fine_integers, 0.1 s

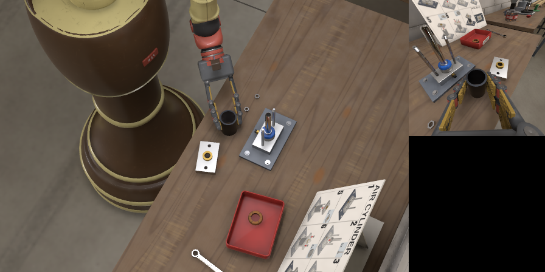R 481 12 49, 66 -47 -59, -58 -82 0, 47. Camera 1104 -602 1767, -34 28 -90, 75 66 -8
48147,1195,4929,24543,-7834,12537,4657

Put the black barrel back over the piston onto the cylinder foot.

48254,1277,7750,24545,-7847,12560,4096
